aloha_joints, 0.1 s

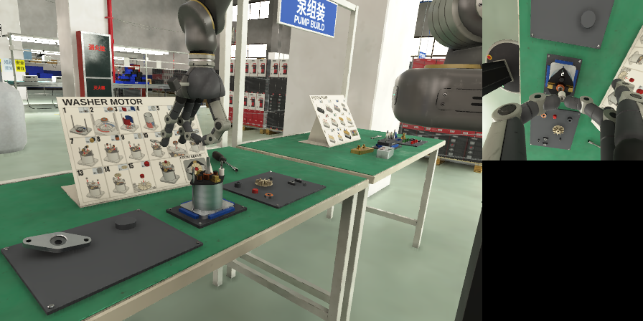R joints -15 37 -17 109 6 44 -12, 569 13 174, -2 1 -100, 98 -22 -2, 5, tips 0 -16 158, 30 98 176, 0 12 160, -30 96 176. Torso joints 880. Base. Camera 184 688 328, 37 -90 -24, -92 -39 5
[-0.265, 0.645, -0.298, 1.908, 0.105, 0.763, -0.201, 0.03, 0.000, -0.016, 0.158, 0.030, 0.098, 0.176, 0.000, 0.012, 0.160, -0.030, 0.096, 0.176, 0.880, 0.000, 0.000, 0.000]

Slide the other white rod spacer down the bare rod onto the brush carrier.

[-0.300, 0.683, -0.284, 1.887, 0.122, 0.742, -0.155, 0.00, 0.000, -0.008, 0.153, 0.030, 0.098, 0.176, 0.000, 0.000, 0.154, -0.030, 0.095, 0.176, 0.880, 0.000, 0.000, 0.000]
